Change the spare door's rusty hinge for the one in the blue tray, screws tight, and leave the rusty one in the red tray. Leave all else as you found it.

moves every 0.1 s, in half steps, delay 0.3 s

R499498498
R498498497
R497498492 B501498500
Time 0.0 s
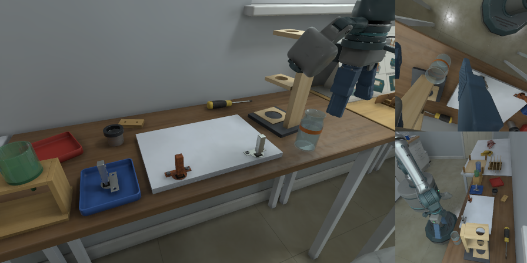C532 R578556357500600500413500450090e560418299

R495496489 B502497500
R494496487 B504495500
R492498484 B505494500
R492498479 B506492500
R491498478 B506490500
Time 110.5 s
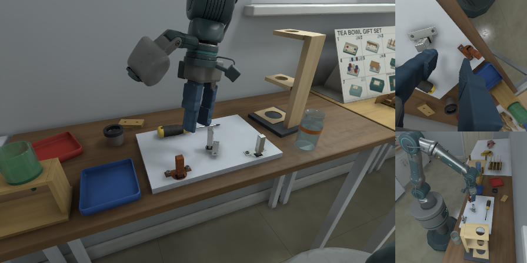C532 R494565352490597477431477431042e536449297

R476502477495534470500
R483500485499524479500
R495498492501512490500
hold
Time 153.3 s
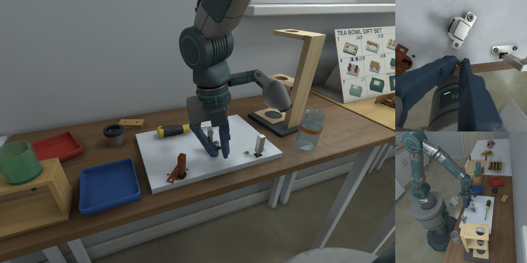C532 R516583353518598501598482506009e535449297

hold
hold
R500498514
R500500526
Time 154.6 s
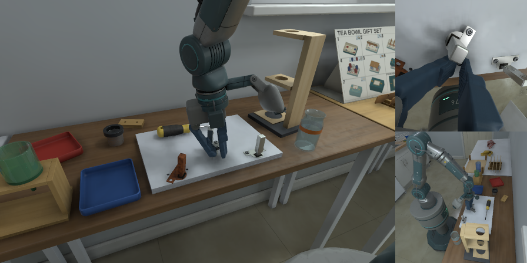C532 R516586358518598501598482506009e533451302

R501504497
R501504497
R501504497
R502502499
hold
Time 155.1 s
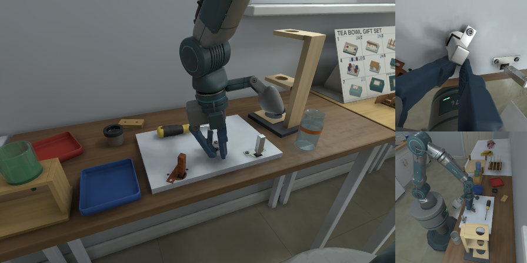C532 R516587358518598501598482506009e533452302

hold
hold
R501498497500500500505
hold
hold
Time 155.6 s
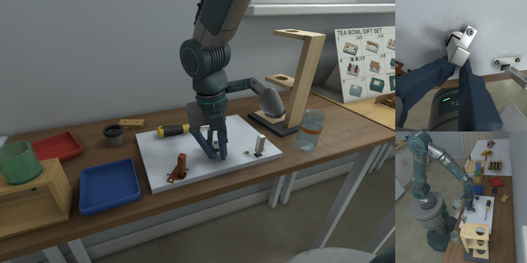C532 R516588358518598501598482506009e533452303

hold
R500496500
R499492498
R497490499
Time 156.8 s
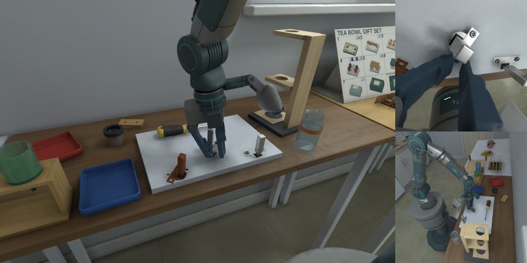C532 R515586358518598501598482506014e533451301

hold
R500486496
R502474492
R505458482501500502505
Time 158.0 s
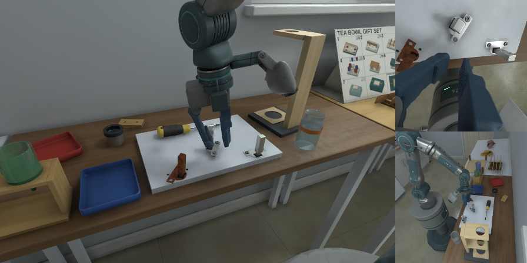C532 R516573352518598502598482506022e539446289

R499482498500504500500
R493468497502512499512
R480466491504536500500
R467476485508562497519
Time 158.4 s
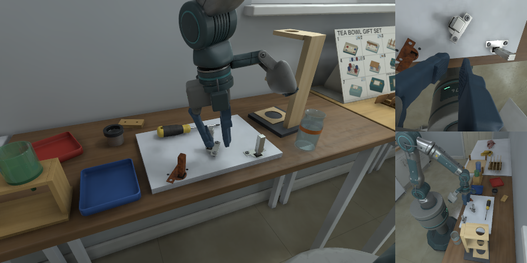C532 R516572352518598501598482505022e539446289

R456484483510582496500
R451486482510590494500
R449488480512592493500
R449490480514594491500
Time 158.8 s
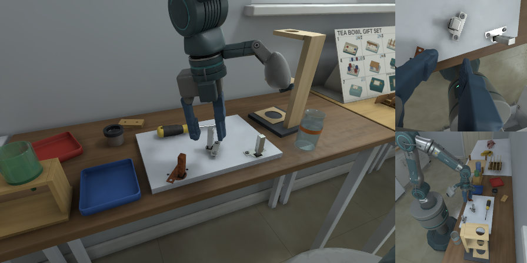C532 R511567350520598499593481468041e538446287

R449492480515594490500
R451492482517594489500
R451494482519592488500
R452496481519590488500
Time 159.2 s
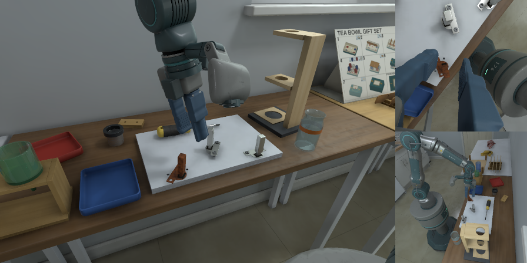C532 R500565346524597494553482417041e532447289

R455500481517582489500
R463500486517570489500
R472500489514552491500
R482500490508536495500
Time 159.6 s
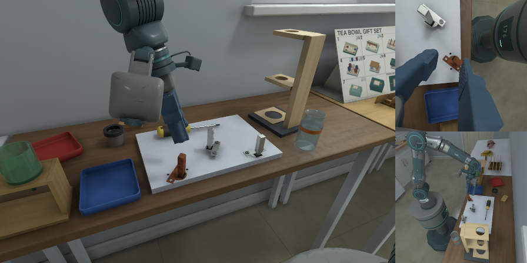C532 R490565343528595490493492401041e526450292

R491498494503518498500
R499498498
hold
hold
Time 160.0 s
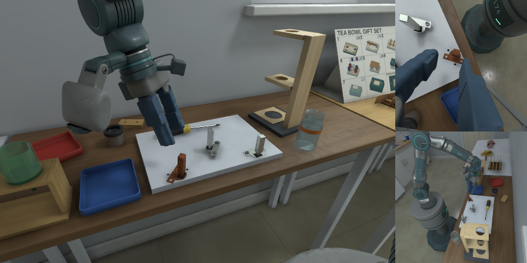C532 R486565341531595489466500406041e522451293

hold
R510514496500500500496
R516532495500500500493
R522548493
R522552493
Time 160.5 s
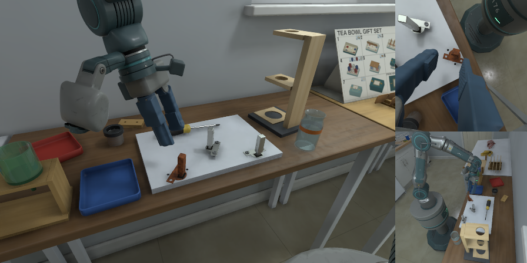C532 R486565341530595489466500406041e522451293

R521554492
R519552493501500502489
R516540499
R515526502
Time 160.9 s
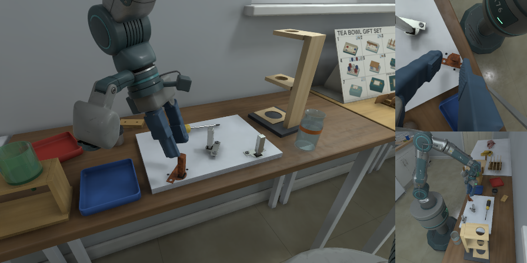C532 R490575340531594488466500406034e520453296

R509512504
hold
hold
R502496499500500500486
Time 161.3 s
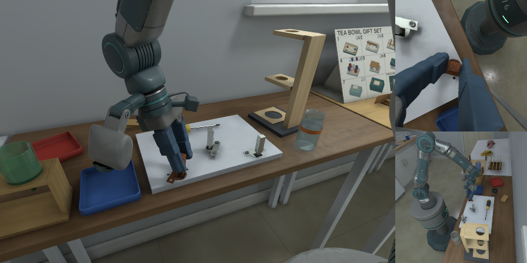C532 R493583340530595489466500406023e519454299

hold
hold
hold
hold
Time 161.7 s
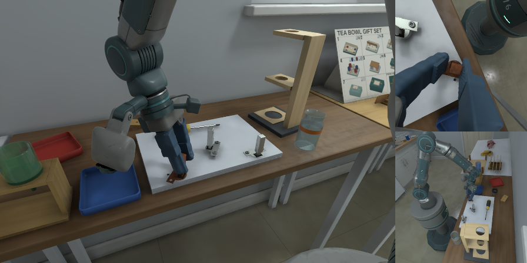C532 R493583340530595489466500406018e519454299

hold
R501478497
R499460498
R489448502499492503500
R477454508498482504500
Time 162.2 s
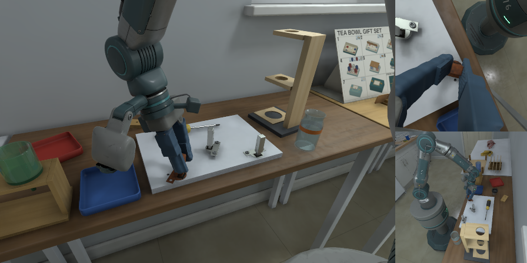C532 R493582340530595489465500406016e520454298

R449462520498462508500
R422472530498444511500
R394478538497426514500
R379480544498416515500
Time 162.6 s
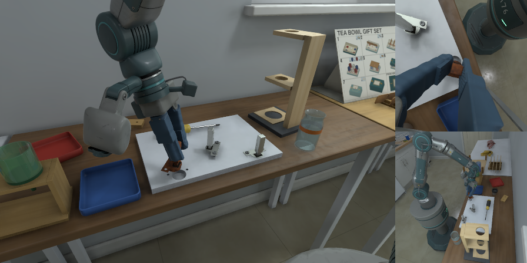C532 R488573342529595492478498402016e521452295

R371484546500408514500
R367490548501404513500
R366494549505402511500
R366496549506402510500
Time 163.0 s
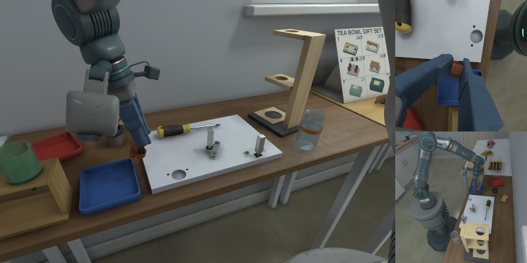C532 R465569351521598503534496406016e513456296

R366496549509402506500
R366500549512402504500
R367504548515404502500
R372510548517408501500
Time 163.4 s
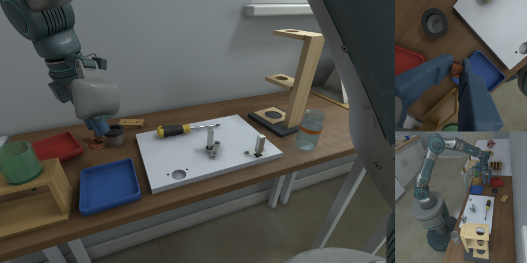C532 R441569359510598514581500441016e504461299

R385512542516418499500
R402516536516432499500
R431522525513450501500
R459532517510468501500
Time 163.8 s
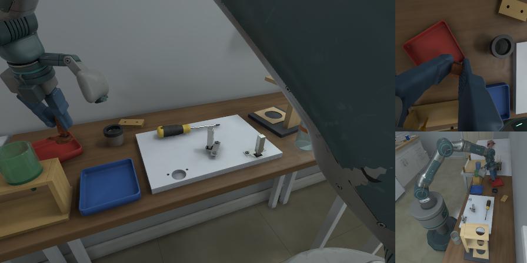C532 R412571370496596526600502509016e489475304

R482540509
R495542503501496502500
R503536501
R504522500
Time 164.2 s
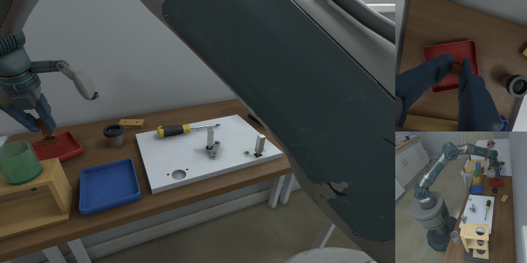C532 R401578373489595531594500534016e484483306

R504508500
R502500499
hold
hold
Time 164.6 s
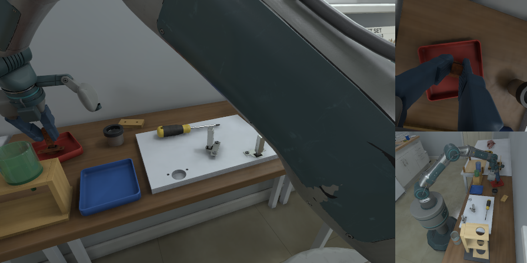C532 R401583373489595530594500534016e483484307

R502500499500500500510
hold
hold
hold
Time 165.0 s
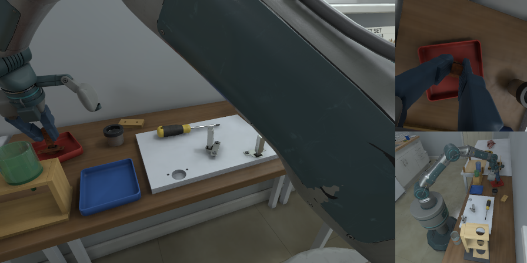C532 R401583373489595530594500534017e483485307

R504496500
hold
hold
hold
hold
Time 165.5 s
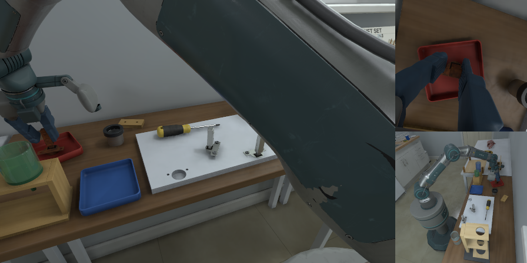C532 R401584373489595530594500534026e483485307

hold
hold
hold
R504496500
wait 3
R506484498500500500506
R511468498
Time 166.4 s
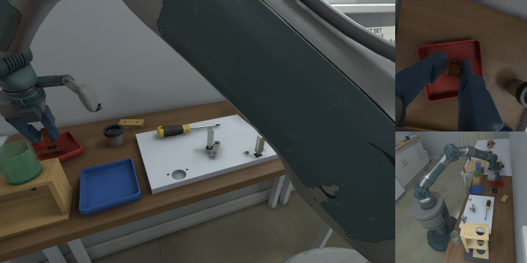C532 R401584374489595530594500534026e483485307

R513442494
R516428492499508503506
R535432492493536511500
R558450494486566519500
R576466497480590524500
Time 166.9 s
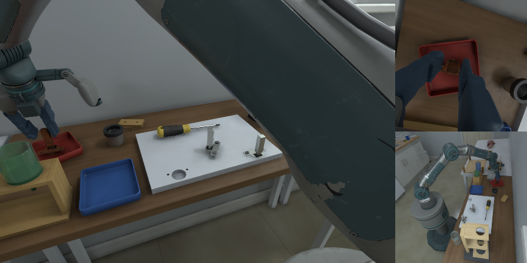C532 R402578373489595530594500534032e485481306

R582474495477600527505
R585478496477606527500
R585480496478606526500
R585482496479606523500
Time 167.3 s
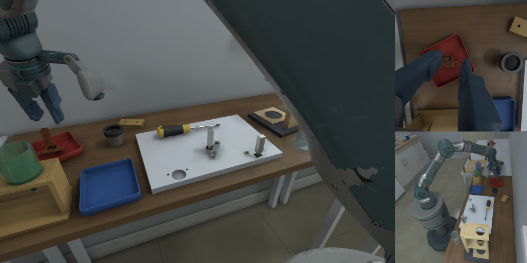C532 R414567372489596526598515486039e496470304

R585484496479606523500
R585486496478606521500
R583488497478606521503
R583490497478606521500
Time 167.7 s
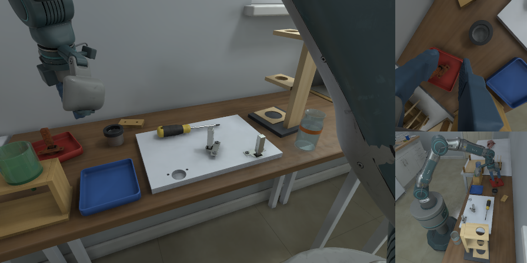C532 R431564371489597520559522422040e506462302

R583492497478606518500
R582492495478604518500
R582492495478606518500
R583492497477606517500
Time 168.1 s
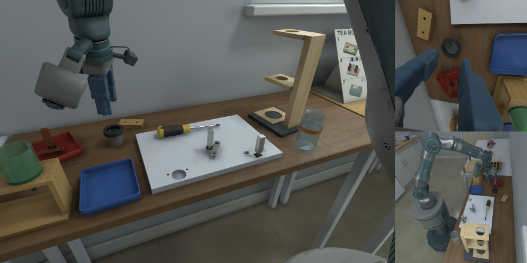C532 R447562371487598514487512402043e517456301

R582492498477606517500
R582492498476606515500
R582492495476606515500
R582492495475606513500
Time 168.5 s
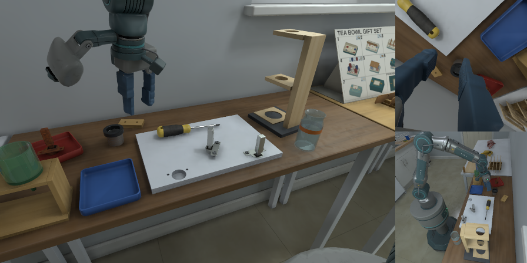C532 R463561370484598509423493436043e526452298

R581494496475606513500
R581496496475606513500
R581498496475606513500
R581502496473606513500
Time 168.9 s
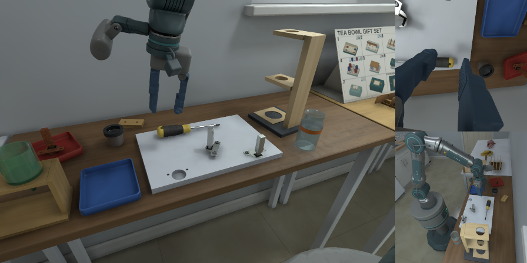C532 R479560370479598506403478507043e535448295

R579504497473606513500
R579506497473606513500
R579504497473604513500
R572506497474592512500
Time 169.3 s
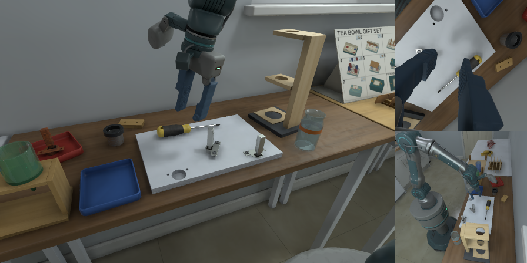C532 R493560370474596506430477568043e541447292

R560504498478578509500
R543504497484558505500
R529500498489540502500
R515500498494520502500
